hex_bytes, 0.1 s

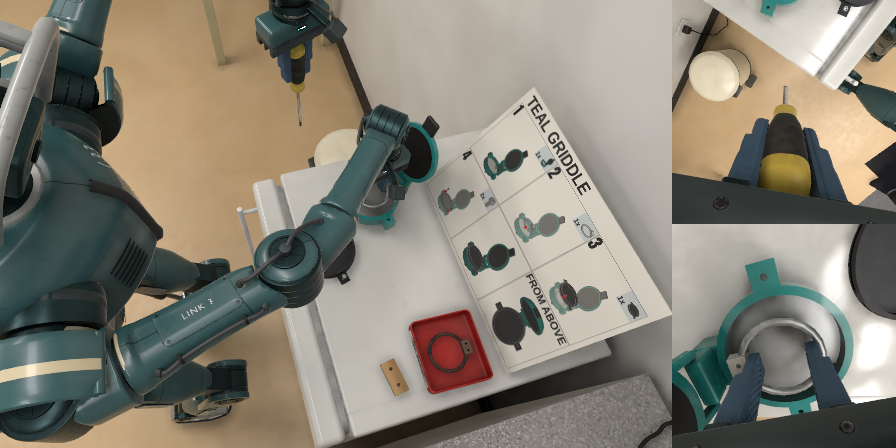R 108 838 482, -1 100 0, -86 -1 -50, 38. L -44 631 603, 0 100 -1, -80 0 -60, 29. Base. Camera 1743, 4 90 43, 100 -4 0

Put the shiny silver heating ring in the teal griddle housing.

7FE80D81D80081D7E3959800800800800800800FEF800800800
